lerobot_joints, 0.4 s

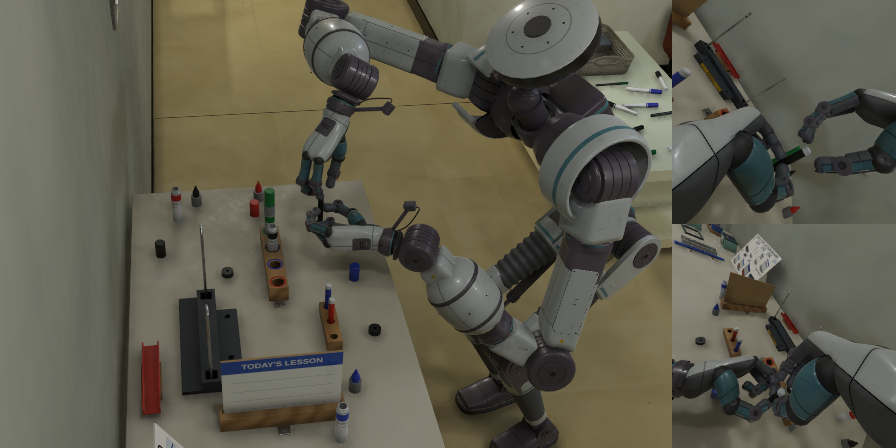R joints 136 53 -81 131 -105 77 -125, 620 -84 209, 1 0 -100, 91 42 1, 28, tips 22 34 153, 34 82 154, 9 82 155. L joints 43 10 -24 135 25 -47 89, 626 -93 139, 22 -98 3, -97 -21 7, 0, tips 24 -43 133, 27 -70 135, 9 -56 81. Torso joints 287. Base. Camera 1307 1384 1384, -35 -70 -62, -91 41 4
{"right_j1.pos": 135.7, "right_j2.pos": 53.1, "right_j3.pos": -81.1, "right_j4.pos": 130.7, "right_j5.pos": -105.0, "right_j6.pos": 76.9, "right_j7.pos": -124.6, "right_grip.pos": 24, "right_thumb_x.pos": 21.5, "right_thumb_y.pos": 33.8, "right_thumb_z.pos": 153.2, "right_index_x.pos": 33.6, "right_index_y.pos": 82.1, "right_index_z.pos": 154.3, "right_middle_x.pos": 9.2, "right_middle_y.pos": 82.3, "right_middle_z.pos": 154.7, "left_j1.pos": 42.6, "left_j2.pos": 10.0, "left_j3.pos": -23.6, "left_j4.pos": 134.7, "left_j5.pos": 24.6, "left_j6.pos": -47.1, "left_j7.pos": 89.2, "left_grip.pos": 0, "left_thumb_x.pos": 24.1, "left_thumb_y.pos": -42.7, "left_thumb_z.pos": 133.0, "left_index_x.pos": 27.1, "left_index_y.pos": -70.4, "left_index_z.pos": 135.1, "left_middle_x.pos": 8.6, "left_middle_y.pos": -55.6, "left_middle_z.pos": 80.6, "t1.pos": 287.5, "forward.pos": 0.0, "left.pos": 0.0, "turn_left.pos": 0.0}

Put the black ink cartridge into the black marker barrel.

{"right_j1.pos": 134.5, "right_j2.pos": 53.3, "right_j3.pos": -81.7, "right_j4.pos": 131.3, "right_j5.pos": -106.7, "right_j6.pos": 76.3, "right_j7.pos": -124.0, "right_grip.pos": 15, "right_thumb_x.pos": 21.5, "right_thumb_y.pos": 38.8, "right_thumb_z.pos": 153.2, "right_index_x.pos": 33.6, "right_index_y.pos": 78.1, "right_index_z.pos": 154.3, "right_middle_x.pos": 9.2, "right_middle_y.pos": 75.7, "right_middle_z.pos": 154.7, "left_j1.pos": 42.6, "left_j2.pos": 10.0, "left_j3.pos": -23.6, "left_j4.pos": 134.7, "left_j5.pos": 24.6, "left_j6.pos": -47.0, "left_j7.pos": 89.2, "left_grip.pos": 0, "left_thumb_x.pos": 25.0, "left_thumb_y.pos": -46.4, "left_thumb_z.pos": 131.2, "left_index_x.pos": 27.6, "left_index_y.pos": -66.6, "left_index_z.pos": 133.3, "left_middle_x.pos": 8.6, "left_middle_y.pos": -55.7, "left_middle_z.pos": 80.6, "t1.pos": 287.5, "forward.pos": -0.1, "left.pos": -0.1, "turn_left.pos": 0.0}
